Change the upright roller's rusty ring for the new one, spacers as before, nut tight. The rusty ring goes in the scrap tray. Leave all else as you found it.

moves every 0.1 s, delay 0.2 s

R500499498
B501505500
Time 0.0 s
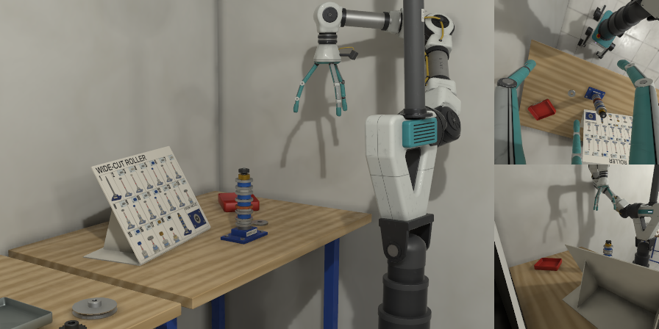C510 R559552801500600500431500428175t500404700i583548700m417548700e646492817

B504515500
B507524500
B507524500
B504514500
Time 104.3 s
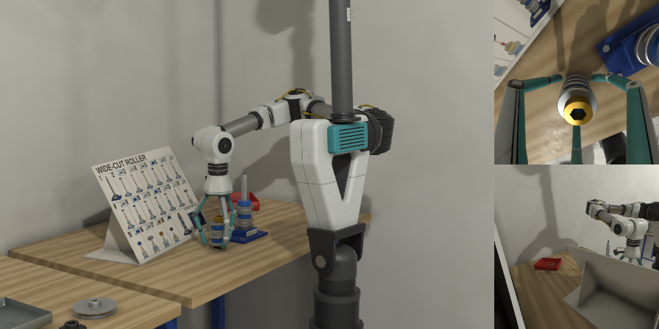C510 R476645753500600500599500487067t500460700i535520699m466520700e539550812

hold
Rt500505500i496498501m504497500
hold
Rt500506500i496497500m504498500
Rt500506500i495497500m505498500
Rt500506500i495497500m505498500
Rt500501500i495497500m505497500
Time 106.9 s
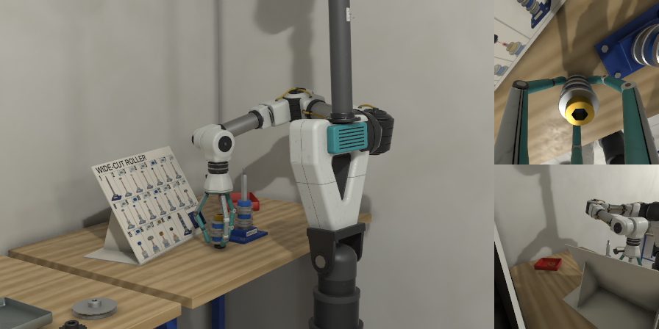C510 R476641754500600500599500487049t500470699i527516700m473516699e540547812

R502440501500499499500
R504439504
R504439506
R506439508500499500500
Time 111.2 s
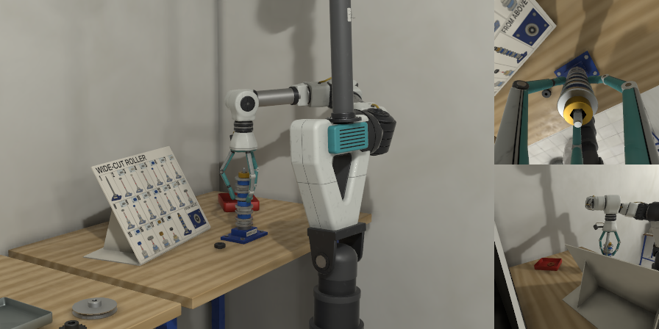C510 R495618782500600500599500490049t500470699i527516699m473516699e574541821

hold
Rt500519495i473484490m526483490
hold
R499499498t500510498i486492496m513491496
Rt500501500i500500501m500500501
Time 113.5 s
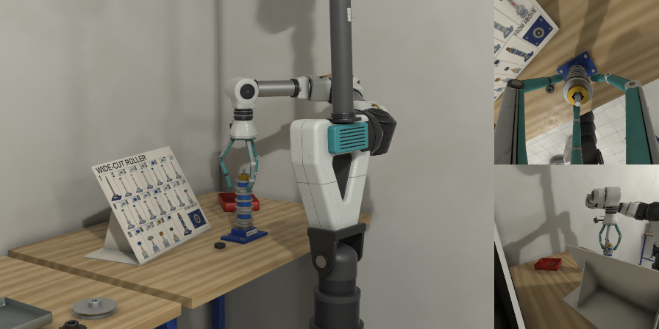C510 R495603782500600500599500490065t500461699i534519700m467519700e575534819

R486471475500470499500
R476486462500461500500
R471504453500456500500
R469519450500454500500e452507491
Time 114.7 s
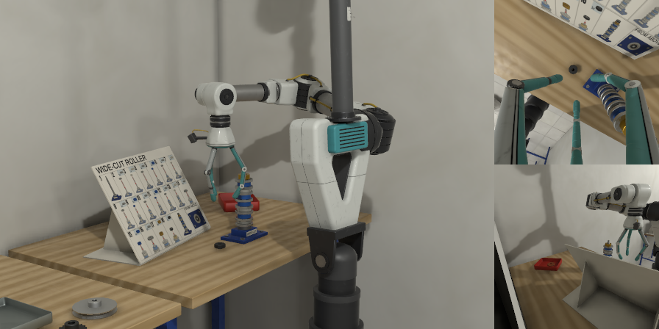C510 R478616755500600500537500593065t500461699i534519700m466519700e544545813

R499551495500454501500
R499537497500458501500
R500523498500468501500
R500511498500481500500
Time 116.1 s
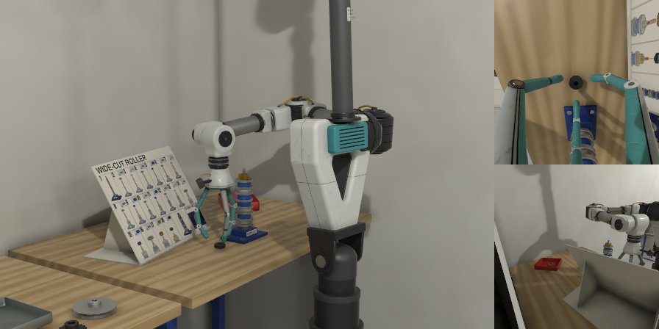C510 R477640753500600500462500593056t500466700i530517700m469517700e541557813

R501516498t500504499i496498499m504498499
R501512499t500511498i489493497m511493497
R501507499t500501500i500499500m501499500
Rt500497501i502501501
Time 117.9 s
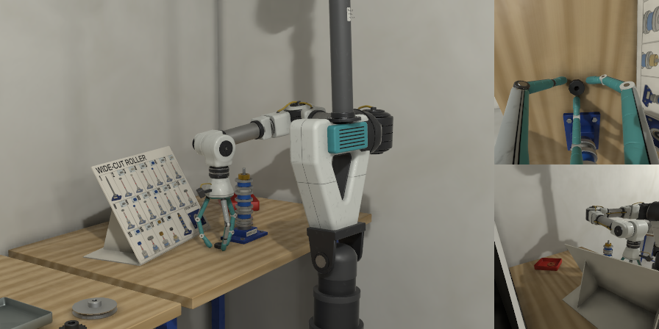C510 R477647753500600500462500593042t500472699i524514699m476514699e540560813

Rt500505500i496498500m504498500
Rt500505500i496498500m504498500
Rt500505500i496498500m504498500
Rt500503499i495497499m504497499
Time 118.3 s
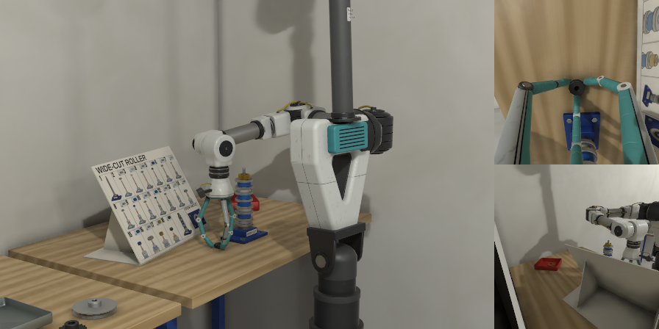C510 R477647753500600500462500593031t500479700i519511700m481511700e540560813

Rt500508497i489493496m511493496
Rt500513495i482490493m518489493
hold
hold
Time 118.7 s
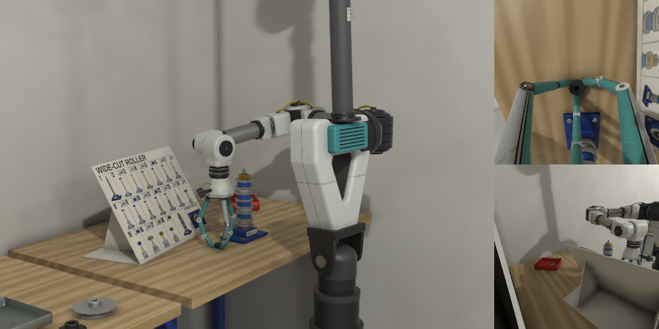C510 R477647753500600500462500593028t500481699i518510699m482511699e540560813

hold
R500497499t500511497
R500489499
R500478499500499500500
R501463499500493500500
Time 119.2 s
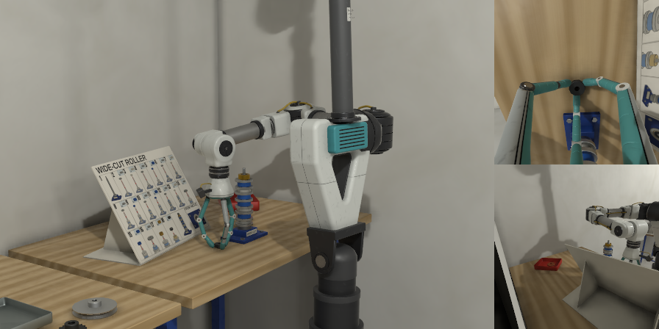C510 R477646753500600500462500593027t500481699i518511699m482511699e541560813

R501450499500486500500
R502440501500479500500m518491494e509468502
R503434502500475500500
R504431505500472500500
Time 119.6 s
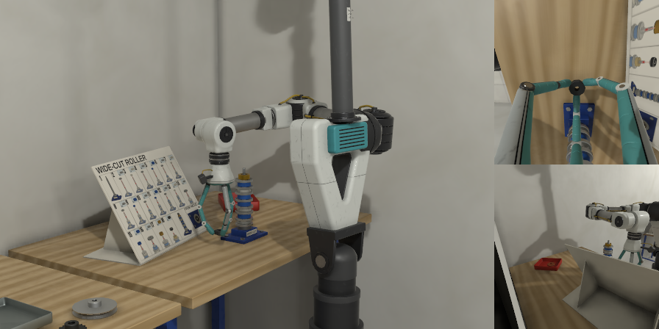C510 R477632753500600500450500587027t500481699i518510699m482511699e542553814

R506431507500472499500
R508432512500471499500
R511434516500471499500
R515438523501471500500
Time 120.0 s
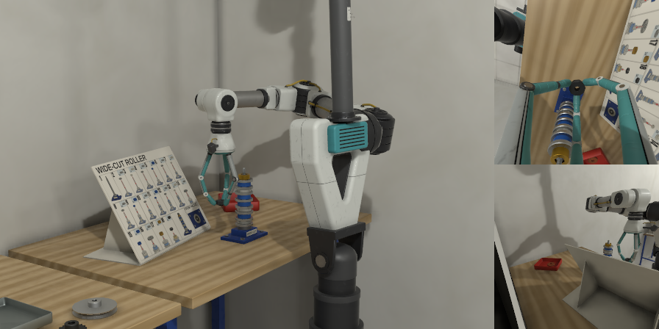C510 R479609756500600500425500567027t500481699i518510699m482511699e546542814

R520443530501472500500e532483507
R526455539500472500500e540489509
R530467546500472499500
R531484546500471499500
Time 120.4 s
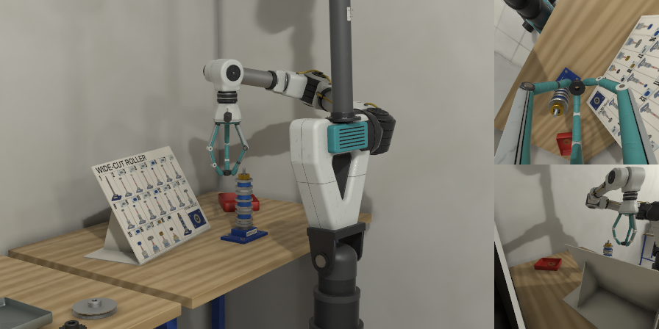C510 R485590766499600500408499539027t500481699i518510699m482511699e556536816

R527497541501472499500
R519507528501474500500
R511512516501477499500
R504509505501484499500
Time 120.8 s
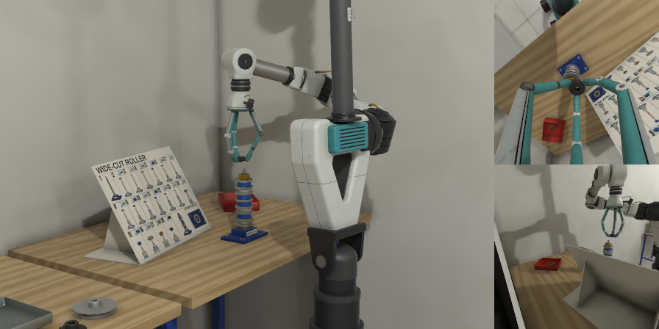C510 R494587780500600499400500507027t500481699i518510699m482511699e570539820

hold
hold
R500500498
hold
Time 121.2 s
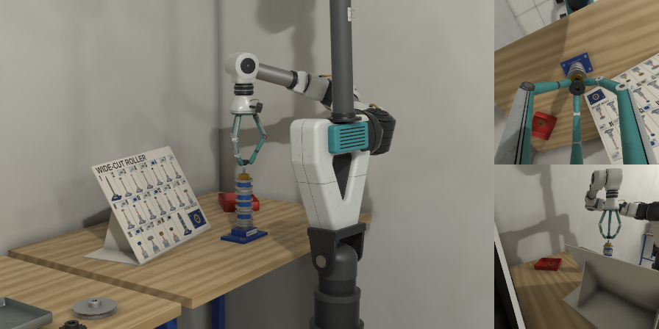C510 R495589782500600500400500493027t500481699i518510699m482511699e571541821

Rt500510497i482491493m518491493
hold
hold
R500502499
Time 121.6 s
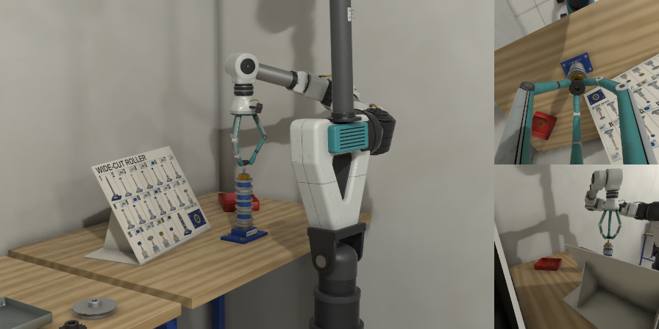C510 R495590782500600500400500493027t500481699i518510699m482511699e571541821

R500505499500500501500
R501508499
R501509498
R500509498500500500500
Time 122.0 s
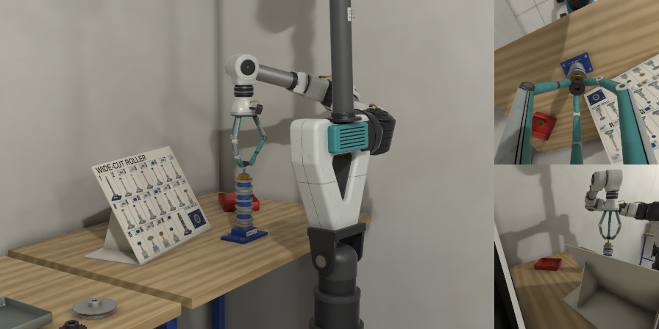C510 R495591782500600500400500493027t500481699i518510699m482511699e571542821

R500509498
hold
hold
hold
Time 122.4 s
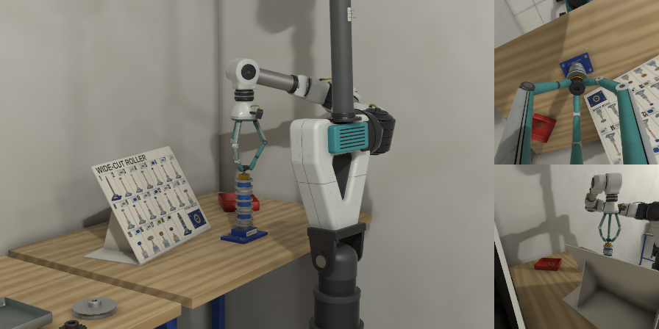C510 R495595782500600500400500493027t500481699i518510699m482511699e572544821

hold
R500499498500523500500e505496500
R500500498500545500500
R500499498500563500500i481492493
R500499498500569500500e505493499
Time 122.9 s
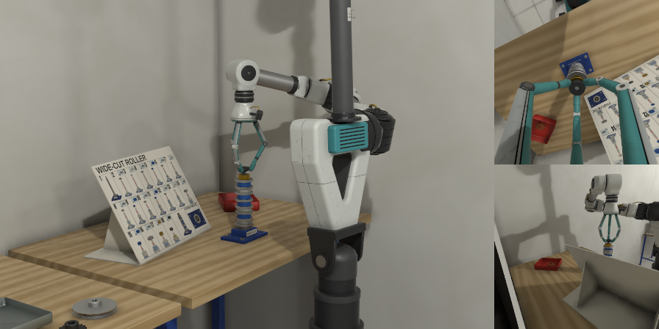C510 R495595782500600500400500506027t500481699i518510699m483511699e572543821

R499499498500571500500
R499499498500571500500e506491499
R499499498500571500500i480493493
R499499498500571500500
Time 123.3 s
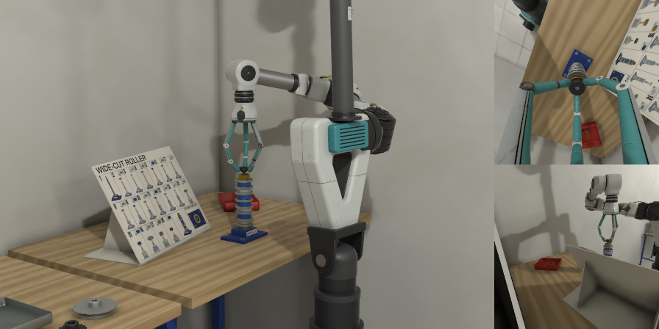C510 R495595782500600500433500574027t500481699i518510699m483511699e573540821

R499500498500571500500e505490498
R499499499501571500500
R499499499501571500500
R499499499500571500500
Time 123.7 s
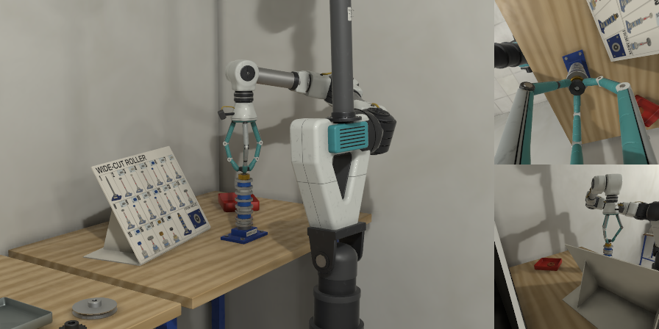C510 R495595782500600500508500600027t500481699i518510699m482511699e573536820

R500499499500571500500
R500499499500571501500e506492498
R500499499501571500500
R500499499501571500500e506488497
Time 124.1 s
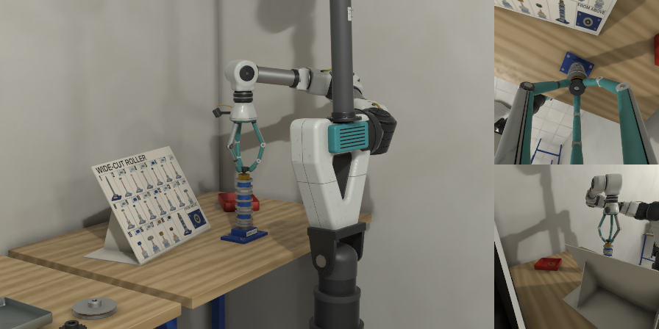C510 R495595782500600500578500562027t500481699i518510699m482511699e574534819

R500499499500571500500
R500499499500571500500
R500499499500571500500e505490497
R501500499500571500500
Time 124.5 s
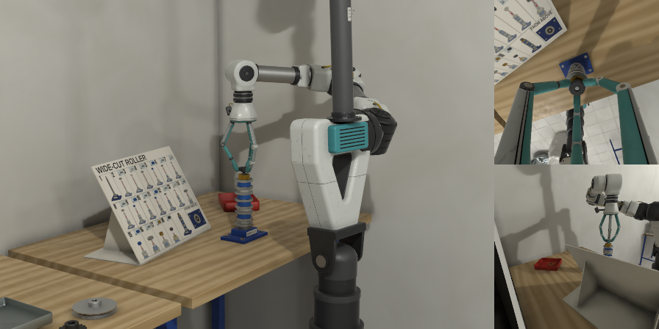C510 R495595782500600500599500485027t500481699i518510699m482511699e575530818

R501499499500571500500
R501499499500571500500
R501499499500571500500i480494494m517490494e504488495
R501499498501571500500
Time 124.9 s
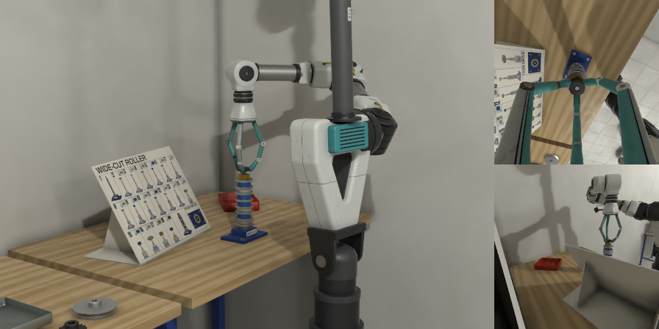C510 R495595782500600499557500418027t500481699i518510699m482511699e576527817

R501499498501571500500
R500500498500571500500
R500499498500571500500e505488495
R500499498500567500500
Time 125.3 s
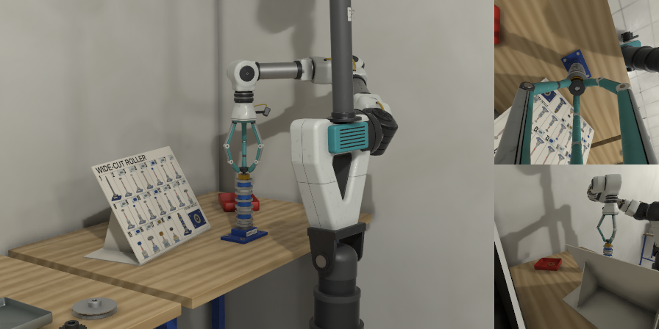C510 R495595782500600500479500402027t500481699i517511699m482510699e577522816

R500499498500549500500
Ri481492494m518492494
hold
hold
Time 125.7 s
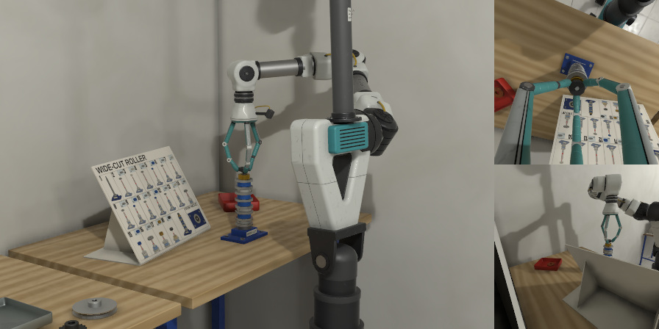C510 R495595782500600500421500438027t500481699i517511699m482510699e578519814

hold
hold
R500499499500499500500t500505499i490496497m509495497
R500499499500494500500t500499500i499500500m500500501
R500499499500475500500i501500500m499500500
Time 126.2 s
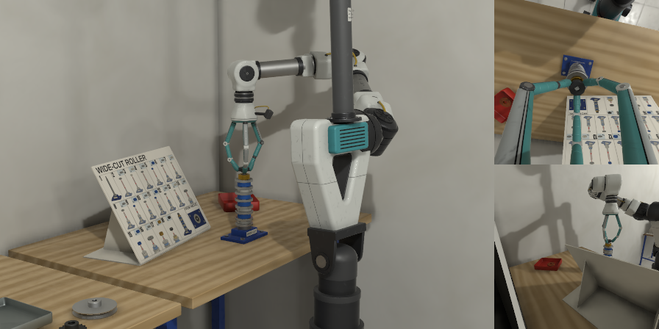C510 R495595782500600500419500441028t500481699i518511699m482511699e578519814

R499500499500453500500t500499500i501501500m499501500
R499500498500438500500t500498500i502501500m499502500e498512505
R499499498500431500500m499501500
R500499498501430500500m500500499
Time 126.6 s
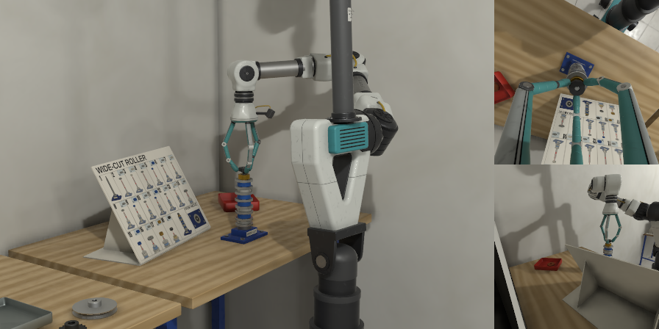C510 R495595783500600499450499413033t500479699i520513699m480512699e578521815

R500499498501429500500t500499500
R500499498500429500500t500498500i501500500m499500500e499513505
R500499498500429500500
R500498498500429500500
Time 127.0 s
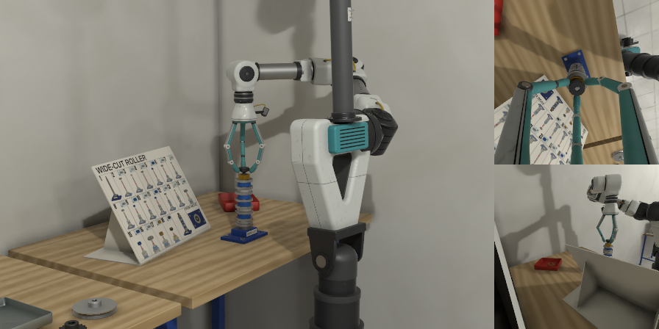C510 R495595782500600500529500404035t500477699i521513699m480512698e576525817

R500499498500429500500
R500499498500428500500t500499500e500512504
R500499498500428500500t500499501
R500499498500429500500
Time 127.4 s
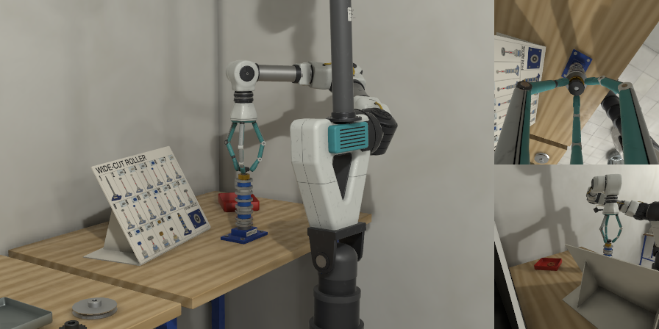C510 R495595782500600500590499456036t500475699i521513699m479512699e575530818

R500499498500429500500
R500499499500429500500e500511503
R500499499500429500500
R500499498500429500500
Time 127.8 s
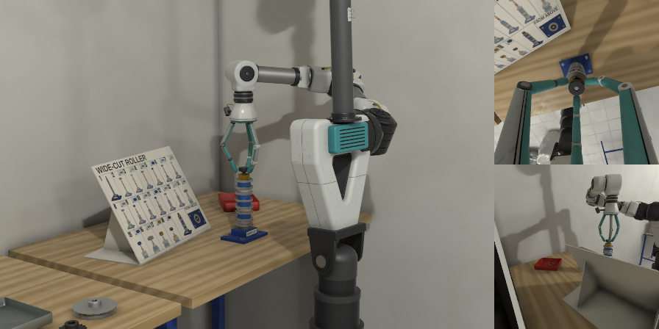C510 R495595782500600500589500545037t500475700i521513699m479512699e574533819

R500499498500429500500e500511503
R500499498500429500500
R500498498500429500500
R500499498500429500500e501511503
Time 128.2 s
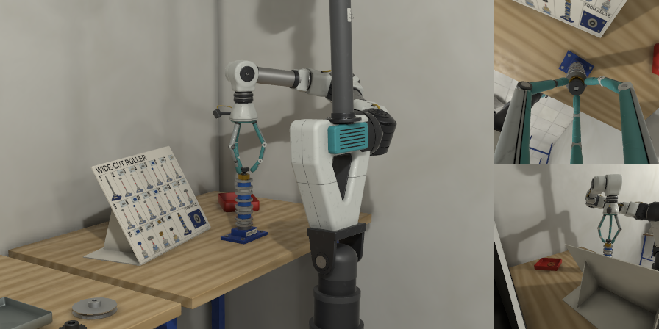C510 R495595782500600500538500593037t500475700i521513699m479512699e574536820

R500499499500428500500
R500499499500428500500
R500499498500429500500e501509502
R500499498500429500500
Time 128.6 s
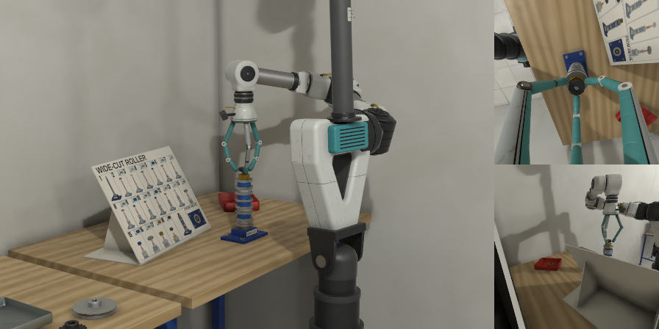C510 R495595782500600500457500591037t500475700i521513699m479512699e573540821

R500499498500429500500
R500499498500429500500
R500499499500433500500e500507502
R500499499500451500500
